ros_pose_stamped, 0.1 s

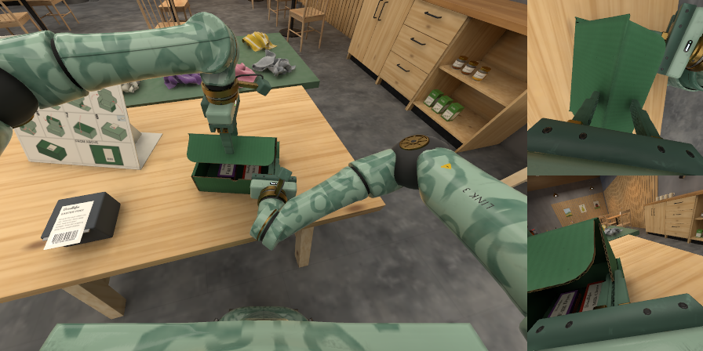R 517 -32 110, 98 -8 -18, -8 -100 -1, 2. L 523 82 195, 2 -1 -100, -100 6 -2, 55. Base. Head 0 53. Camera 163 0 528, 60 0 -80, 0 -100 0
right_pose: {position: {x: 0.5174, y: -0.0321, z: 0.1097}, orientation: {x: 0.766, y: -0.036, z: 0.642, w: 0.021}}
right_gripper: {position: 0.0020}
left_pose: {position: {x: 0.5228, y: 0.0815, z: 0.1948}, orientation: {x: -0.685, y: 0.729, z: -0.011, w: 0.004}}
left_gripper: {position: 0.0550}
base: {forward: 0.0000, left: 0.0000, turn_left: 0.000}
head: {pan: -0.001, tilt: 0.932}

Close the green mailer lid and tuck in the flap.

right_pose: {position: {x: 0.5178, y: -0.0321, z: 0.1095}, orientation: {x: 0.766, y: -0.037, z: 0.642, w: 0.019}}
right_gripper: {position: 0.0001}
left_pose: {position: {x: 0.5233, y: 0.0826, z: 0.1908}, orientation: {x: -0.685, y: 0.729, z: -0.009, w: 0.003}}
left_gripper: {position: 0.0549}
base: {forward: 0.0002, left: 0.0000, turn_left: 0.000}
head: {pan: -0.003, tilt: 0.930}
